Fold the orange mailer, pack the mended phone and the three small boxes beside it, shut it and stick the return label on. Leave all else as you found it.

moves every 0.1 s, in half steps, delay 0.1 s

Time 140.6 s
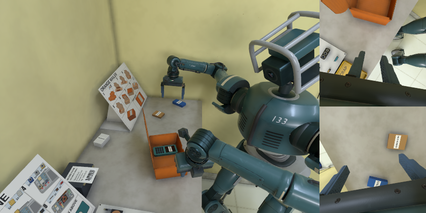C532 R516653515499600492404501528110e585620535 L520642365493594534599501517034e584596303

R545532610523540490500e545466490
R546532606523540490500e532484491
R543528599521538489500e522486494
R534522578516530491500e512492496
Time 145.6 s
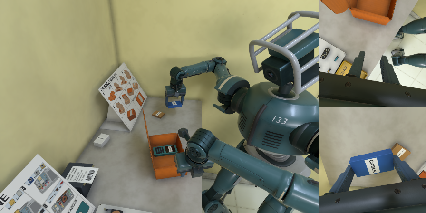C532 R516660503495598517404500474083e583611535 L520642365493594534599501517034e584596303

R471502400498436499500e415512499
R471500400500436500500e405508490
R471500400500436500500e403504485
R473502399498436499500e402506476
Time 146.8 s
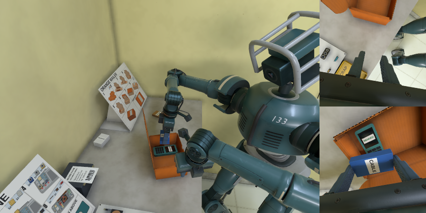C532 R501662427483599500503500400083e512618502 L520642365493594534599501517034e584596303

R493504398500476500500
R494502429497484501500
R497500464497492501500
hold
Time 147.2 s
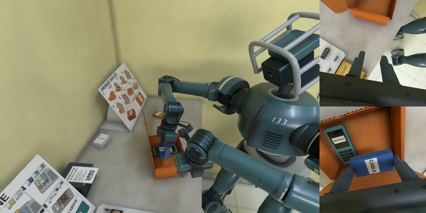C532 R500663411483598497516500401083e504619488 L520642365493594534599501517034e584597303

hold
hold
R500500500
R498504499
R488518497
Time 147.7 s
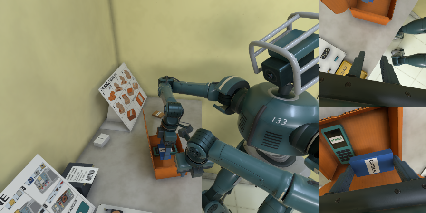C532 R500663411483598497516500401083e504619488 L520642365493594534599501517034e584597303

R480536496500498500500
R484556498
R492566499
R498566499
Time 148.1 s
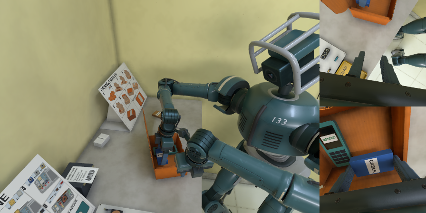C532 R497672411483598497517500401083e504622488 L520642365493594534599501517034e584597303

R500560500
R500544500
R500528500
R500514500
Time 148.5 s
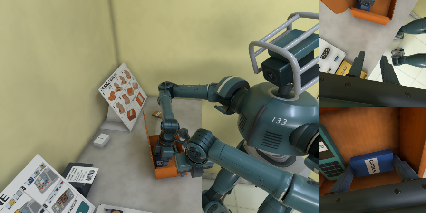C532 R496683411483598497517500401083e505627488 L520642365493594534599501517034e584597303

hold
hold
R498500499500500500500
hold
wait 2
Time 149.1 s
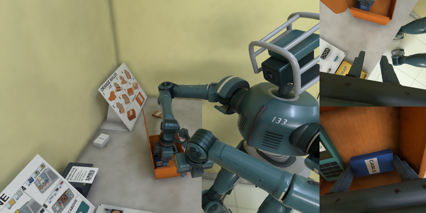C532 R496683410483598496517499401083e505627488 L520642365493594534599501517034e584597303

R500502500500500500514
R500502500500500500511
R500500500
hold
hold
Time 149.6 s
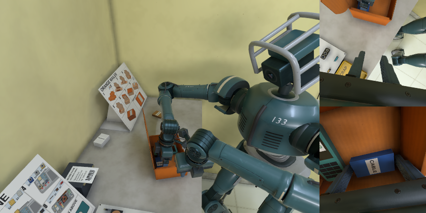C532 R496683410483598496517499401094e505627488 L520642365493594534599501517034e584597303

R502488501
R504472501503500499500
R509444504
R518416503
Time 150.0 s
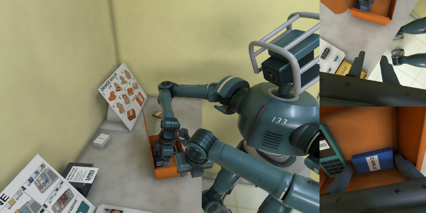C532 R497677411483599497517500401094e505625488 L520642365493594534599501517034e584597303

R518410526500506500500
R513424561500512500500
R502454598500520500500
R496484623500524500500
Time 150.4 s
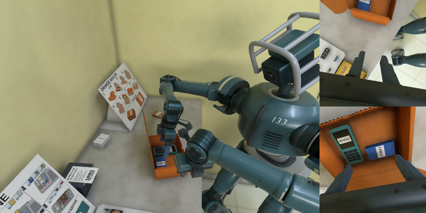C532 R500661423482598498509500400094e510619498 L520642365493594534599501517034e584597303

R491500636501526498500
R491504638501528498500
R492504641502528501500
R492504641502528501500
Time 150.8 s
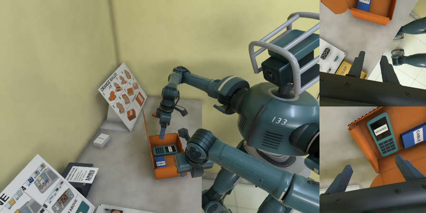C532 R498661448483599501491499400094e525617517 L520642365493594534599501517034e584597303

R492502641502528501500
R492502641503528499500e612486549
R492502641503528499500e603492534
R491504636500528500500e594494524
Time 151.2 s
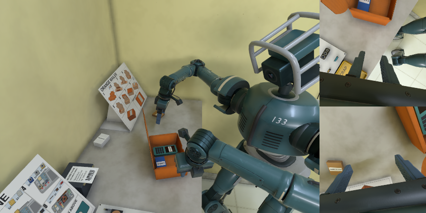C532 R496662478484599505471500404094e551613532 L520642365493594534599501517034e584597303

R493504637500528500500e582492515
R492502634502528501500e565494509
R494502614502522501500e542500504
R495502584502516501500
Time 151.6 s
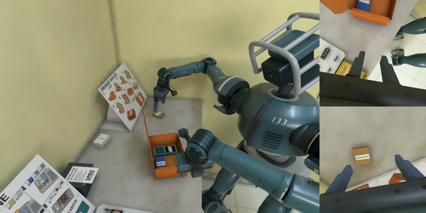C532 R494663506485599508452500412094e569611535 L520642365493594534599501517034e584597303

R496500548502510501500
R499500519
hold
hold
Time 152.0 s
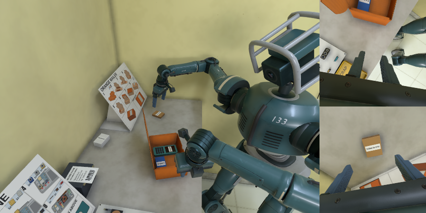C532 R493663515485598509447500415094e572611536 L520642365493594534599501517034e584596303

R497530497500500500486
R493560497
R493578497
R496582499e487506499
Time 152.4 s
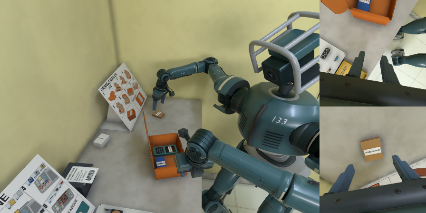C532 R492671515485598509447500415080e572611536 L520642365493594534599501517034e584596303

R498566499
R500546500500500500500
R500522500
hold
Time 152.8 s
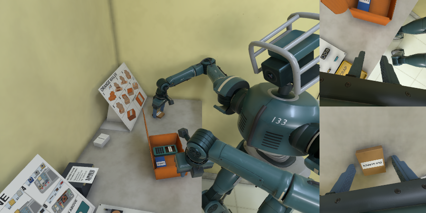C532 R492684514486599509447500415080e569612535 L520642365493594534599501517034e584597303

R500500500
hold
R500500500500500500465
hold
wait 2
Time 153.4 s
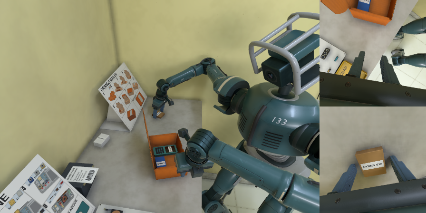C532 R492684515485598509447500415070e569612535 L520642365493594534599501517034e584597303

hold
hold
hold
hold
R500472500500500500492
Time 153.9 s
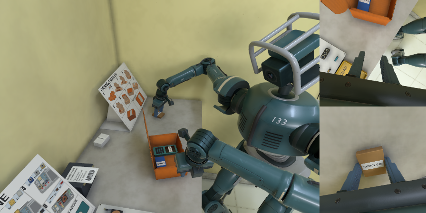C532 R492684515485598509447500415050e569612535 L520642365493594534599501517034e584597303

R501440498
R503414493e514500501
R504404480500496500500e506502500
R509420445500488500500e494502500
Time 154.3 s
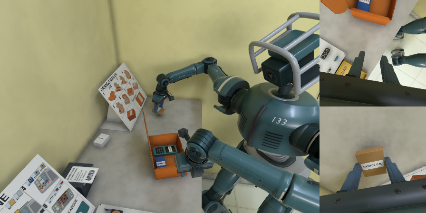C532 R492673514485598509447500415051e571611536 L520642365493594534599501517034e584597303

R514448409500482500500e477506499
R520476383501478498500
R521496375499474497500
R523506371498474499500
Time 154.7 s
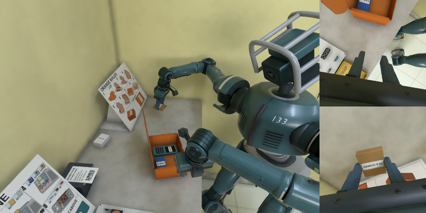C532 R495660497484598508458500409050e566612535 L520642365493594534599501517034e584596303

R522504367498474499500e420512484
R522502367498474499500
R522502369498472499500
R524504370498472499500
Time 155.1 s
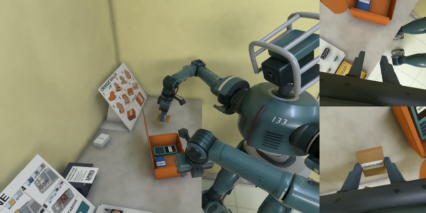C532 R501661469483598505476501403050e549614531 L520642365493594534599501517034e584597303

R524504370498474499500
R524504370498474499500
R524504370498474499500e388514396
R523504371498474499500e401506386
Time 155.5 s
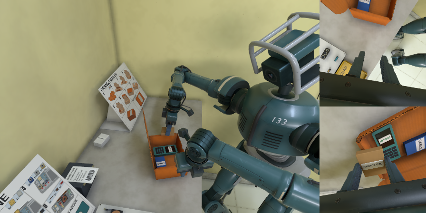C532 R506662442483599501496500400050e524617516 L520642365493594534599501517034e584597303

R522500380497474501500e421504385
R519500402500480500500e441510399
R515502430498486499500e465508430
R507502466
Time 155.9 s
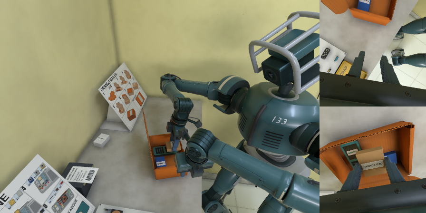C532 R511662416483599498514501401050e505619489 L520642365493594534599501517034e584597303

hold
R500500500
hold
R498504499
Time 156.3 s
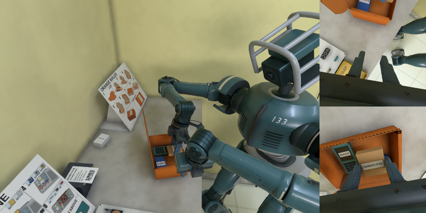C532 R512662413483599497516500401050e504619488 L520642365493594534599501517034e584597303

R498522499502498501500
R496542500
R497558501
R498566499
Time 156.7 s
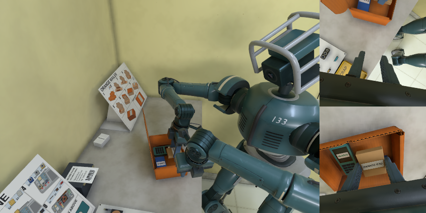C532 R511668413483599498517500401050e505623488 L520642365493594534599501517034e584597303

R500564500
R500556500
R499542502
R499528502
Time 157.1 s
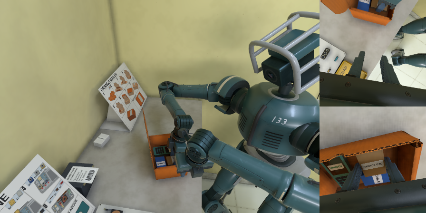C532 R511680413483599497517500401050e505627488 L520642365493594534599501517034e584597303

R500512500
hold
hold
R500500500
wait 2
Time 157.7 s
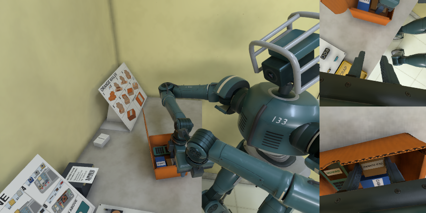C532 R511683413483598497517500401050e506628489 L520642365493594534599501517034e584597303

hold
R500500500500500500514
R500500500500500500511
hold
hold
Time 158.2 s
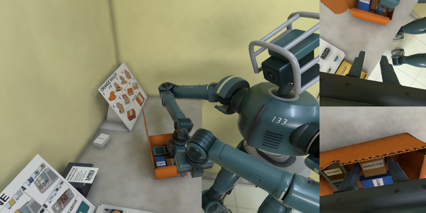C532 R511683413483598497517500401061e506628488 L520642365493594534599501517034e584597303

R500496500
R500482500
R500458500
R500430500
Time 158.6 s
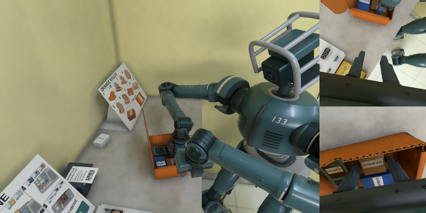C532 R511680413483598497517500401061e506628489 L520642365493594534599501517034e584597303

R500408506
R494400521
R486404546501500498500
R478416577
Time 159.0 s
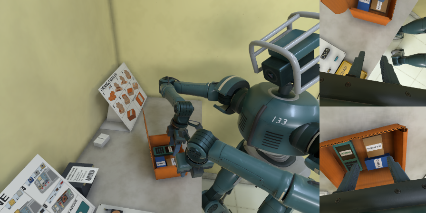C532 R510661416483598497517500401061e505621490 L520642365493594534599501517034e584597303

R471428600501500496500
R467432610
R467432610501502496500
R470434609501502496500
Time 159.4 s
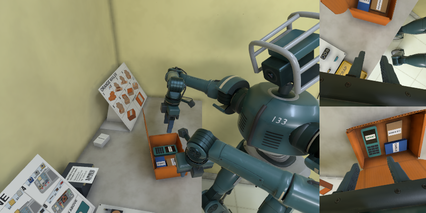C532 R503643440485599497517500401061e520614512 L520642365493594534599501517034e584597303

R464436606
R450438601502502501500
R428442584501506503500
R401456554500512506500
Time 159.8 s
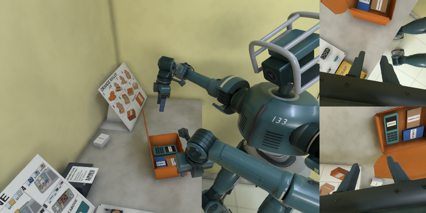C532 R495631458486599497515499401061e529613520 L520642365493594534599501517034e584597303

R382472522500516511500
R372488497500518515500e454492458
R369504483500520517500
R371524479500522515500
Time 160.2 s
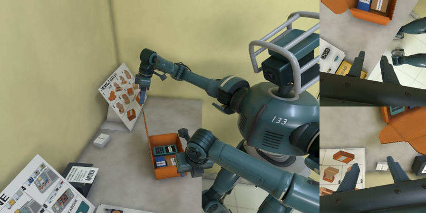C532 R470626462478597498504498400061e523612515 L520642365493594534599501517034e584596303

R377548479502524512500
R388568479503524510500
R396584480504524506500
R400592482502526505500
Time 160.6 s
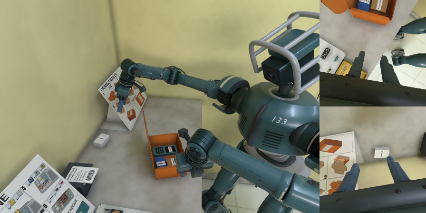C532 R446636458472596502487499401061e514613504 L520642365493594534599501517034e584596303

R406596482503526503500
R410596484503524503500
R418588485503522503500
R436568488503516503500
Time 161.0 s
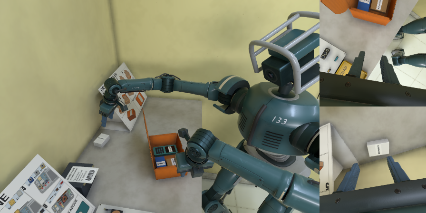C532 R424657454472596509468500405061e504619486 L520642365493594534599501517034e584596303

R459544490503510503500
R481524495
R494510498501502503500
hold
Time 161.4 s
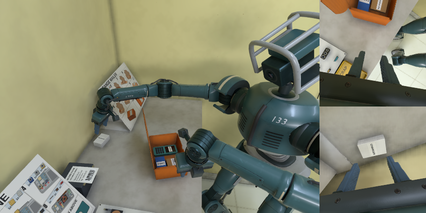C532 R419663453472595511463500407061e502620479 L520642365493594534599501517034e584596303

hold
R496512499500500500540
R494524500500498500540
R496532500500498500537
